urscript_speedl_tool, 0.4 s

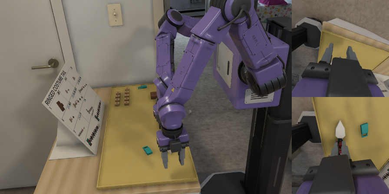R 36 648 889, 0 100 0, -97 0 -24, 12. L 43 638 702, 0 100 0, -98 0 -19, 46. Base. Camera 1500, -4 48 88, 100 8 0

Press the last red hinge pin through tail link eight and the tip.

speedl(in_tool([0.000, 0.000, 0.050, 0.00, 0.00, 0.00]), a=5) # right
rq_move(255) # right
speedl(in_tool([0.000, 0.000, 0.000, 0.00, 0.00, 0.00]), a=5) # left
rq_move(132) # left
set_base([0.000, 0.000, 0.000])
